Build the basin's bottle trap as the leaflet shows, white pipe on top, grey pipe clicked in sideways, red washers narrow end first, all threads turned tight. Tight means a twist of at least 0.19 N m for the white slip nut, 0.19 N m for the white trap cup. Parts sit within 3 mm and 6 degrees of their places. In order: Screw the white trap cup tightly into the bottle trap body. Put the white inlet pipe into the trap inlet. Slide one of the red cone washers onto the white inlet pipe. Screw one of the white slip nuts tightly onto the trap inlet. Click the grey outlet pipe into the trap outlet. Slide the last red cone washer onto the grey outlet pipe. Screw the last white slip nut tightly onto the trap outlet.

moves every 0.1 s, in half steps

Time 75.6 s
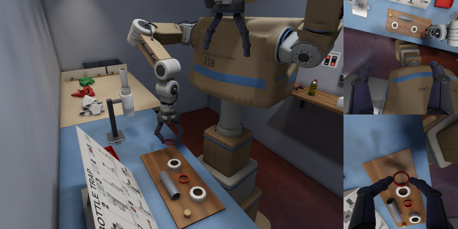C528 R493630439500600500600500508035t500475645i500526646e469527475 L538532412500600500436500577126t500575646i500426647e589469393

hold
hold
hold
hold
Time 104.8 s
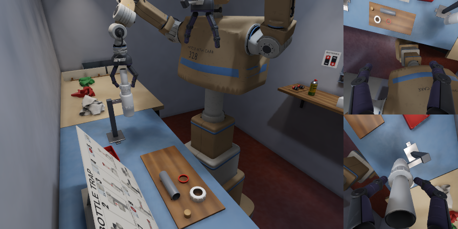C528 R442584491500600500400500502057t500463645i500536646e449493543 L525532448500600500436500577126t500575646i500426647e577469429

R503496501500460500500t500508499i500487498
R503496501500486500500t500504500i500495500
Rt500500501i500501501
Rt500506500i500489499
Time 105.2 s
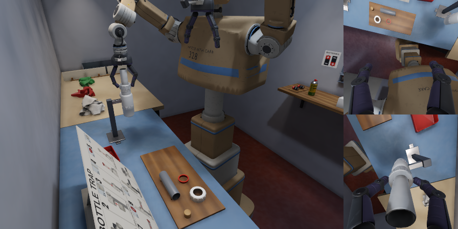C528 R442584491500600500400500492053t500465646i500535647e450492542 L525532448500600500436500577126t500575646i500426647e577469429

Rt500514497i500477494
R503498501498506501500t500520495i500469490
R503498501498536501500
R503498501500572500500t500521494i500469490
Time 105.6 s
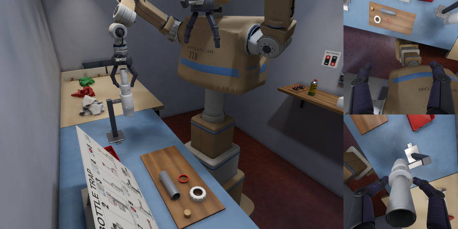C528 R442584491500600500400500508049t500467646i500533646e449493543 L525532448500600500436500577126t500575646i500426647e577469429

R503498501500600500500
R503498501500612500500
R503498501500620500500
R501498502500622500500
